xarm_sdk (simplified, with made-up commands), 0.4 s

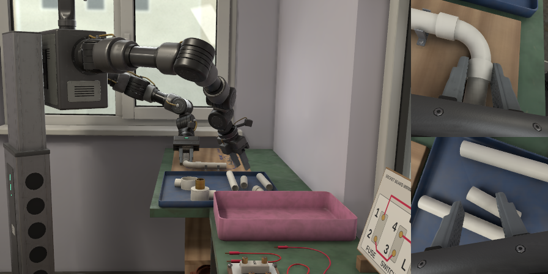R 510 -476 76, 48 2 -87, 3 -100 0, 42. L 470 -164 30, -40 -63 -67, -85 53 1, 29. Base. Camera -472 -1661 437, 56 81 -17, 82 -57 2
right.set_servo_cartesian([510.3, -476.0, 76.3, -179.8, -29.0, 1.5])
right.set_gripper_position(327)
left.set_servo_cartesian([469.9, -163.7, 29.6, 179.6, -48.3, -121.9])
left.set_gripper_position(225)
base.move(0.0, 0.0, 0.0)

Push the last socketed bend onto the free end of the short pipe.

right.set_servo_cartesian([477.2, -570.4, 75.6, -179.9, -31.3, 19.1])
left.set_servo_cartesian([470.6, -162.9, 28.5, 179.6, -48.0, -121.9])
left.set_gripper_position(0)
